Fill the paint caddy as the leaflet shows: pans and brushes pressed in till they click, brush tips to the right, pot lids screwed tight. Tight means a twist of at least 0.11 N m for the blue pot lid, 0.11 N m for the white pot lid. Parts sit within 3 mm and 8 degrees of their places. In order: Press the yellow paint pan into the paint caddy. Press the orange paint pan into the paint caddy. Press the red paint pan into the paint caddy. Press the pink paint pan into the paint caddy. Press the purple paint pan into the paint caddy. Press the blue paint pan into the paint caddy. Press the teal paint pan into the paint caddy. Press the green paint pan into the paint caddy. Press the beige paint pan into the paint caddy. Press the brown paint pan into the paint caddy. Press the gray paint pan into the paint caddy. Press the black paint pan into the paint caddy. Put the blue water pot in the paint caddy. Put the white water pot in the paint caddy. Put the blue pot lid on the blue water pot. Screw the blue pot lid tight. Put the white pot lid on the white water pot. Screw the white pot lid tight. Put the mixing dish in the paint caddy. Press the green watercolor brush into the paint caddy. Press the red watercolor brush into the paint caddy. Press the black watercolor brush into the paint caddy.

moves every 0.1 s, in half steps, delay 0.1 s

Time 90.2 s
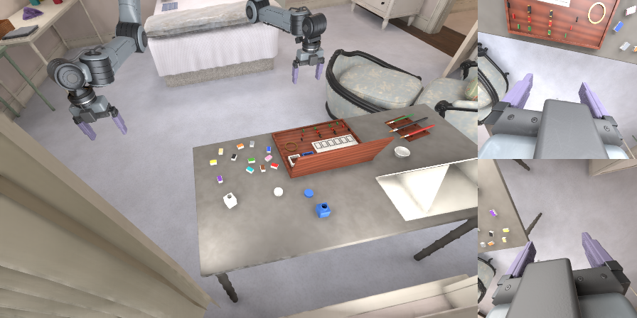C548 R376620391500600500402500481094e387576476 L558636479500600500402500480094e510586556

hold
B502500495
B507500483
B513500468
B519500454
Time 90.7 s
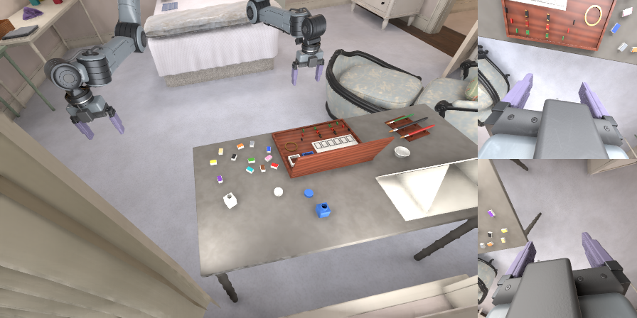C548 R371620392500600500401500484094e386576477 L556636474500600500401500484094e510586554

B524501442
B527502435
B528504432
B528504434
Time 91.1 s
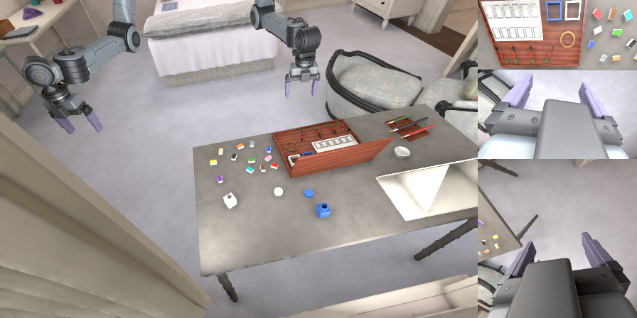C548 R348620399500600500400500502094e379576480 L545636447500600500400500502094e514586535

B525504440
B521503449
B515502462
B509501477
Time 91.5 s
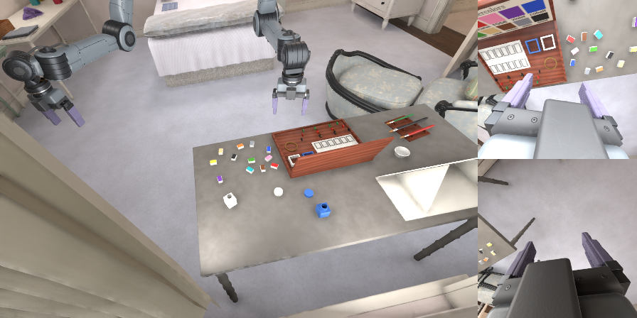C548 R329620410500600500402500519094e373576485 L530635423500600500402500519094e516586514

hold
hold
B500500500
R500504500 L500504500
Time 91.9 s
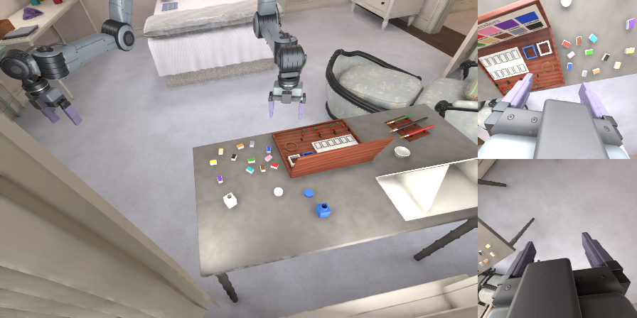C548 R326620413500600500402500522094e371576486 L528636420500600500402500522094e515586509

R498514500e500514500 L498514498e500514500
R500528500e500530500 L500528500e502530500
R502540500e500540500 L502540502e502540500
R500548500e502542498 L500548500e500542500
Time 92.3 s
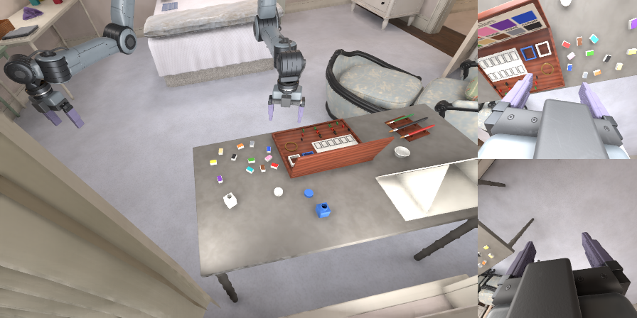C548 R326624413500600500403500522094e371579486 L528640420500600500402500522094e515589509

R500550500e504542499 L500550500e500542500
R500544500e502542500 L500544500e500540500
R500540500e500540500 L500540500e500540500
R500540500e500540500 L500540500e500540500
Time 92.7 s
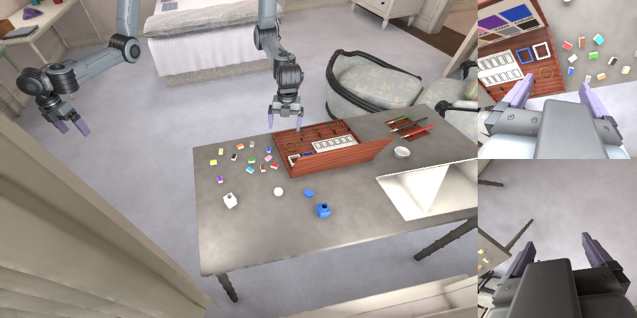C548 R326635413500600500403500522094e372588486 L528651420500600500402500522094e516598509

R500540500e500540500 L500540500e500540500
R500538500e500540500 L500540500e500540500
R500538500e500540500 L500538500e500540498
R500540500e500540500 L500540500e500540498
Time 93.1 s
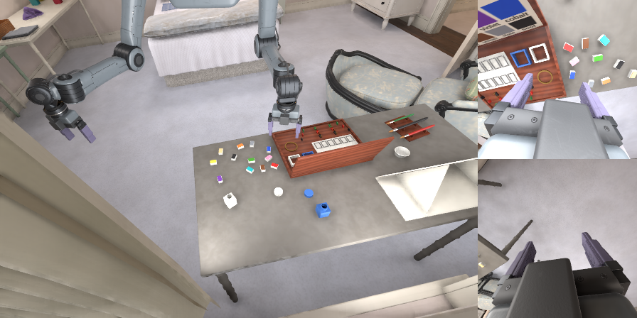C548 R326644413500600500403500522094e372597486 L528660420500600500402500522094e516607509

R500542500e500540500 L500540500e500540500
R500538500e500540500 L500538500e500540500
R500538500e500540500 L500538500e500540500
R500536500e498540500 L500536500e500540498
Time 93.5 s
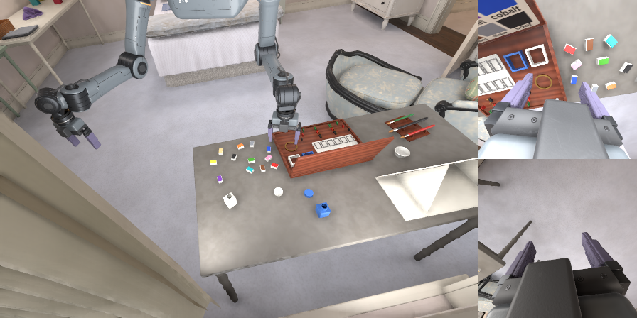C548 R326653413500600500402500522094e372606486 L528668420500600500402500522094e516616509

R500526500e494538501 L500526500e498540498
R500512500e496522501 L500512500e498524498
hold
hold
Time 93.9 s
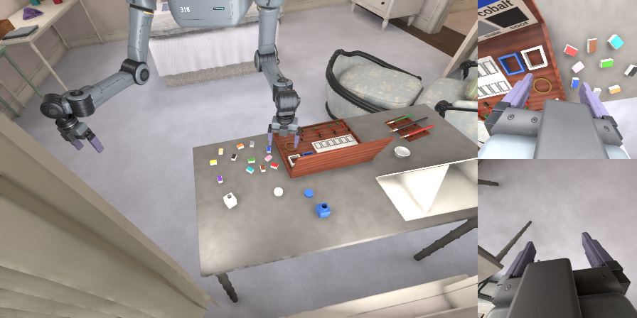C548 R326657413500600500402500522094e371614486 L528673420500600500402500522094e515624509

hold
hold
R500500500 L486502499
L467504499500498500500
L445508499500494500500
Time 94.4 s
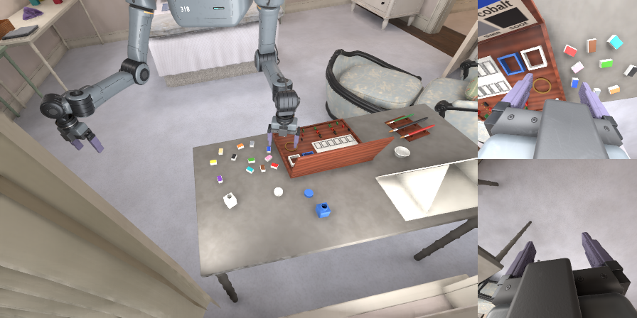C548 R326657413500600500402500522094e371613486 L527673420500600500402500522094e516623509

L425512498500492500460
L411512497500490500460
L402514498500486500460
L400514497500484500500
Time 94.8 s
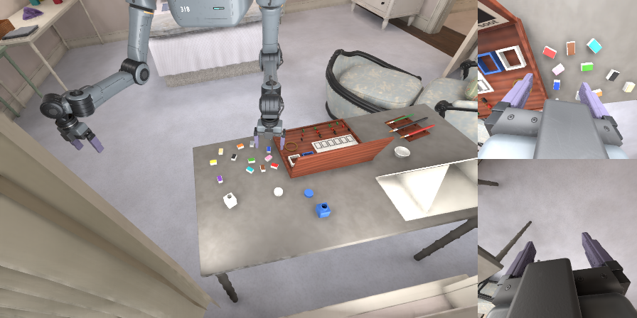C548 R326657413500600500402500522094e371613486 L511675419501600500401500516094e521623509

L398514497500486502460
L398512497500486502471
L398512497500484502500
L398512497500484502500
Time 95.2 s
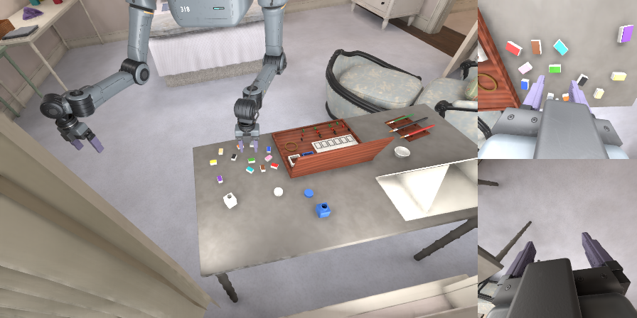C548 R326657413500600500402500522094e371613486 L489678419501600500400501505043e525624502

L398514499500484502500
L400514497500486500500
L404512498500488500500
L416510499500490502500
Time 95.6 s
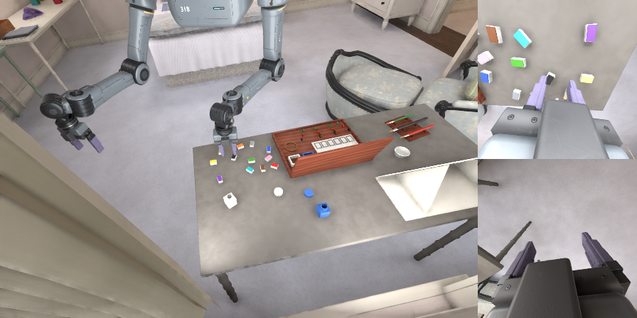C548 R326657413500600500402500522094e371613486 L467681418501600500400501493042e520625490

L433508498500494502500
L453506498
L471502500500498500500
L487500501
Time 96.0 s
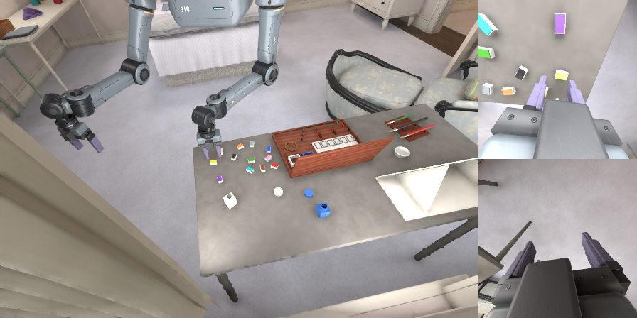C548 R326657413500600500402500522094e371613486 L451683418501600500401501487042e513625483

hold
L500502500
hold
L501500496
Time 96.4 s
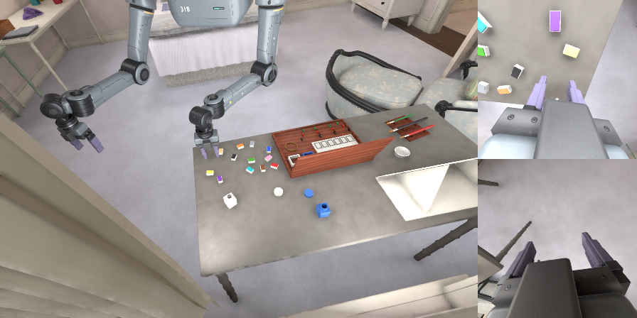C548 R326657413500600500402500522094e371613486 L450683418501600500401501487042e512624483

L497500483498504502500
L495500466494508501500
L490498449490514500500
L488496440486518499500
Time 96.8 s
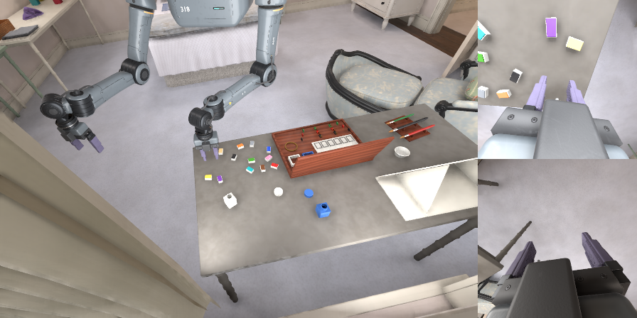C548 R326657413500600500402500522094e371613486 L449684414500600498401500490042e511624481

L490498449490514500500
L495500464494508501500
L497500483
L499498496498502500500
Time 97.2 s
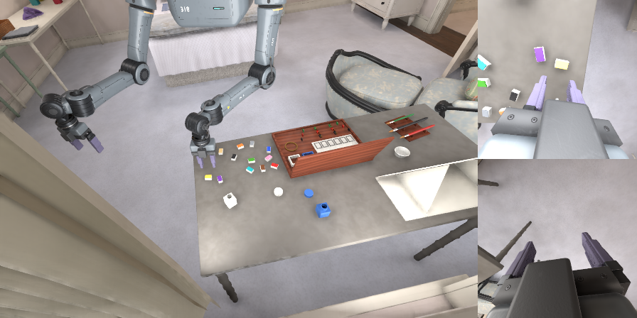C548 R326657413500600500402500522094e371613486 L447683403500600490400500500042e509623474

hold
L500500500500500500500
L500500498
L500500492498500500500
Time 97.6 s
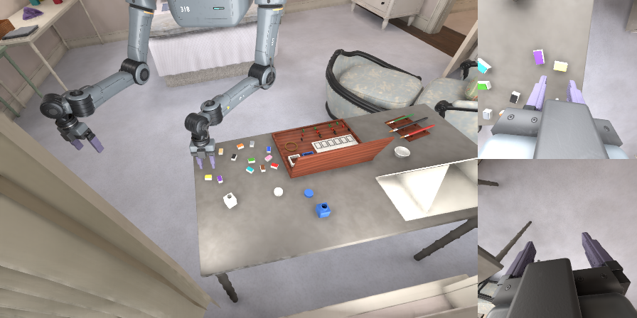C548 R326657413500600500402500522094e371613486 L447683402500599490400500501042e509623474

L497498485492500500500
L496498479487500501500
L496500479485498501500
L496500481488498499500
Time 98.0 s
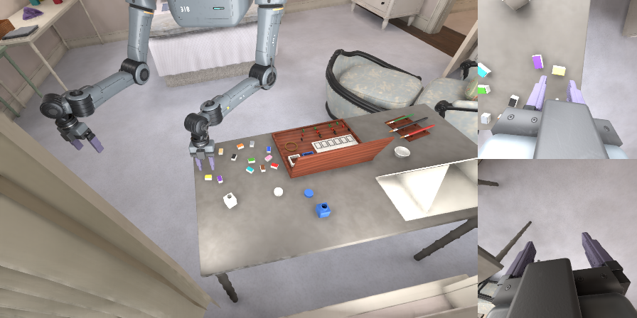C548 R326657413500600500402500522094e371613486 L447683399500599484400500501042e510622472

L497498483492500500500
hold
L500500498
hold
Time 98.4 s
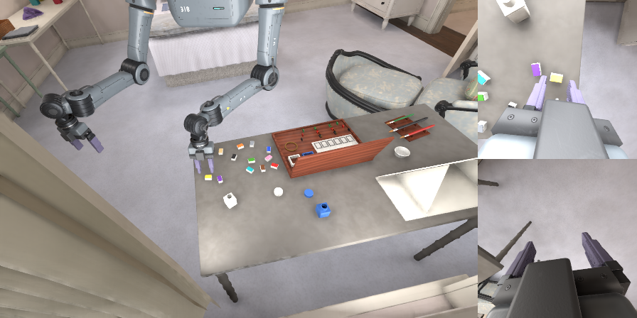C548 R326657413500600500402500522094e371613486 L446682396500598478400500500042e512622470

hold
L500518500
L500536502
L500540502
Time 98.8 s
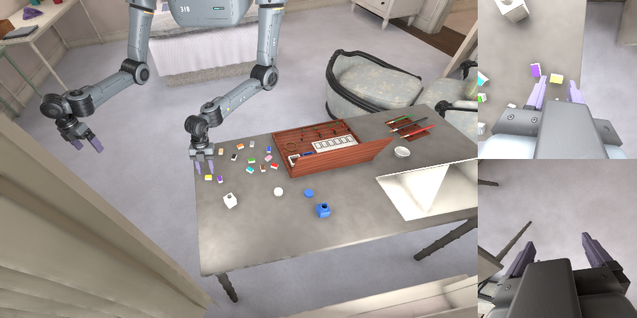C548 R326657413500600500402500522094e371613486 L446685396500598478400500500042e512622470

L500536500498500500500
L500526500
L500516500500500500481
L500508500
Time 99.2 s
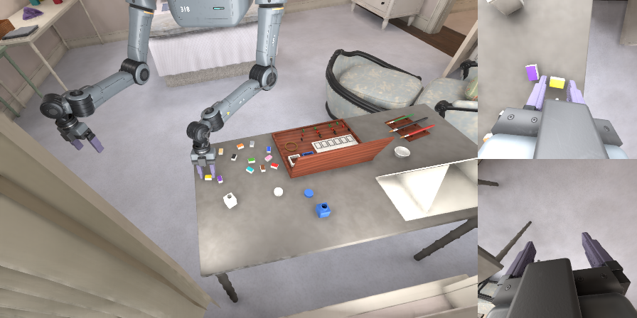C548 R326657413500600500402500522094e371613486 L446692396500597477400500500042e511622470

L500504500
hold
hold
hold
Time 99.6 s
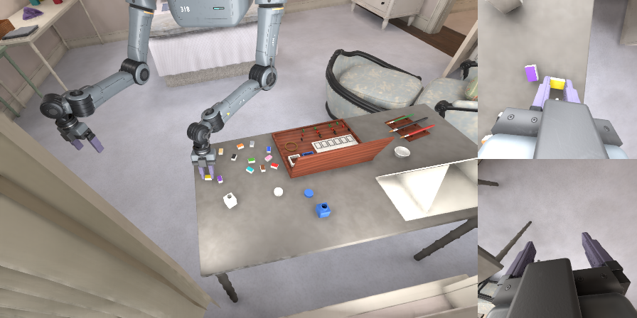C548 R326657413500600500402500522094e371613486 L446693396500597478400500500029e510622470

hold
L500500500500500500492
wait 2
L500486500500500500490
L506470501
L531464507500494500500
L563466511498486498500
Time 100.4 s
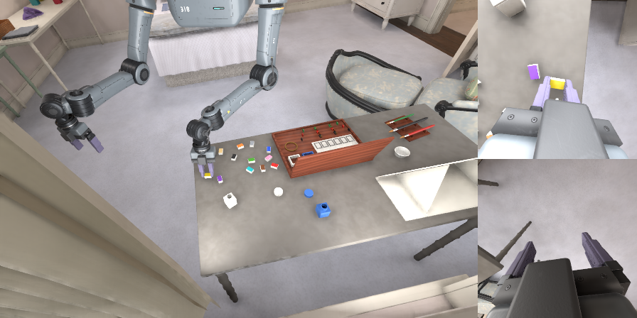C548 R326657413500600500403500522094e371613486 L447689396500597477400500500029e511622470

L588474517498480498500
L601482517500476500500
L604486518500472500500
L606490519498470500500
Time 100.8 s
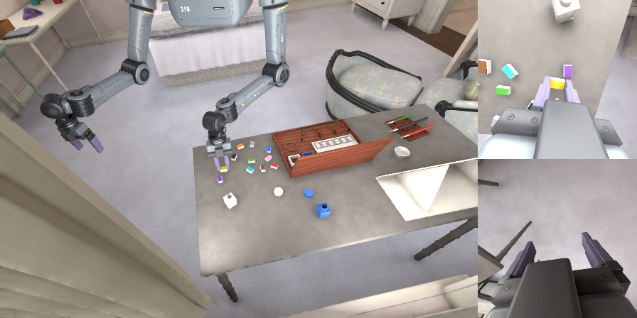C548 R326657413500600500402500522094e371613486 L467683400504597477401500483029e524624477

L606494519498468500500
L606496519500466498500
L606496519500466498500
L607496517500466500500
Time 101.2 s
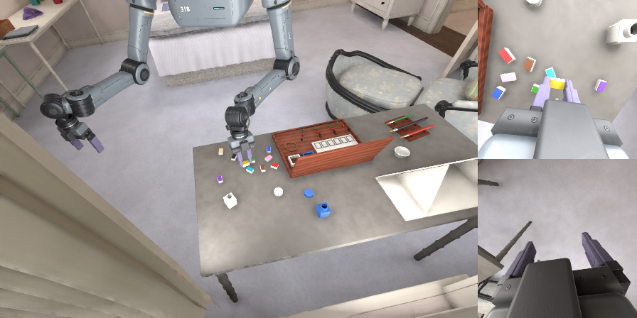C548 R326657413500600500403500522094e371613486 L490682404510597478409500459029e537623488

L606496519500464500500
L604496518500462500500
L603496516500462498500
L603498516500464498500
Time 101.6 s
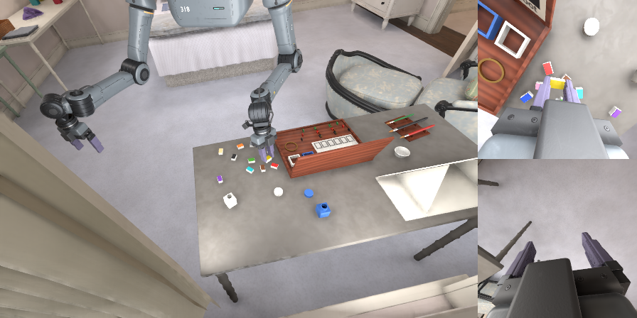C548 R326657413500600500402500522094e371613486 L514681408514597482423499436029e542622499

L603496514500464500500
L601496515500462500500
L601498515500462498500
L603496516500462498500
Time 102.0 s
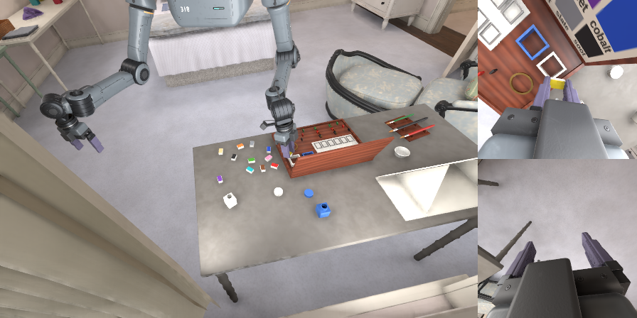C548 R326657413500600500403500522094e371613486 L537680412519597487445499417029e540621507

L605496516500462500500
L604496518500464500500
L603494516500466498500
L605494514500464498500
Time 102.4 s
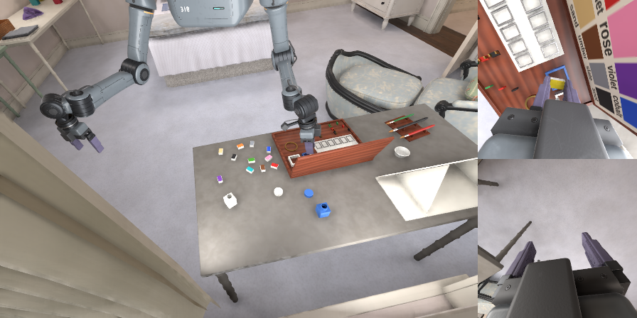C548 R326657413500600500402500522094e371613486 L560679416522597493470499405029e535622508

L607496517500466500500
L604496518500468500500
L603498518500468498500
L604498518500470498500
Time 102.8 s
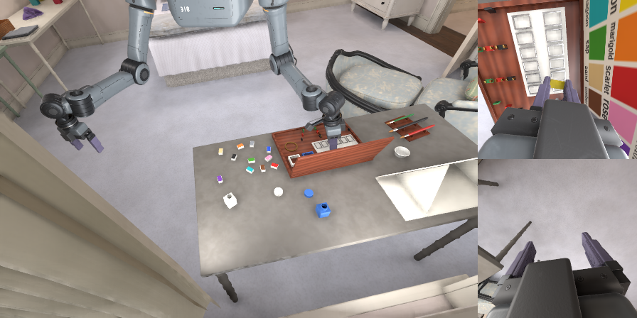C548 R326657413500600500402500522094e371613486 L583678420523597499496499400029e533623502

L604502518500474500500
L599508517502476500500
L583518514500480500500
L561526509500486500500
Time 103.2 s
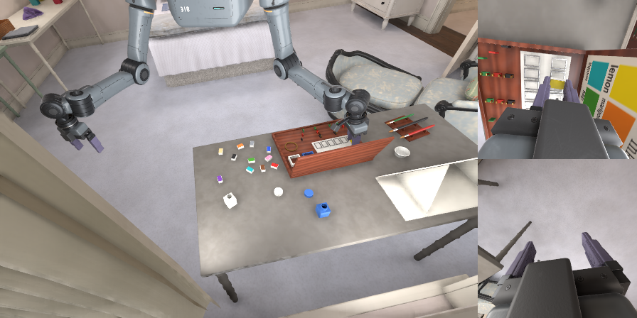C548 R326657413500600500403500522094e371613486 L606680424522597504516500401029e537623492

L532528505500492500500
L510524502
L500516502
hold
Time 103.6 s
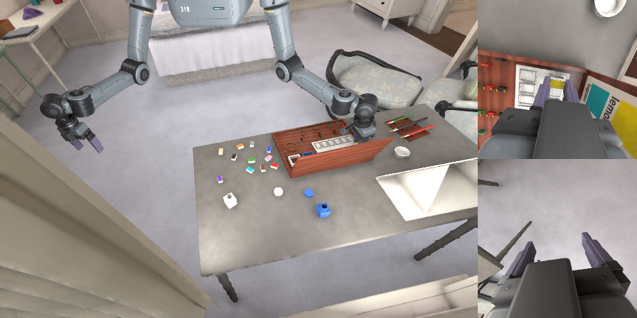C548 R326657413500600500402500522094e371613486 L612685425521598505521500402029e539623486

L500500498
hold
hold
L500504500
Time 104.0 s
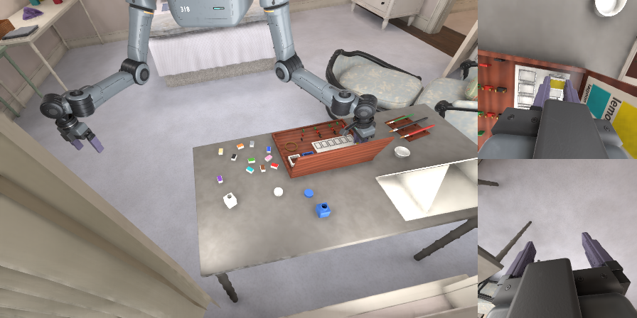C548 R326657413500600500402500522094e371613486 L612685425522598505521500402029e538623486

L500508500
L500512500
L500514500
L500514498
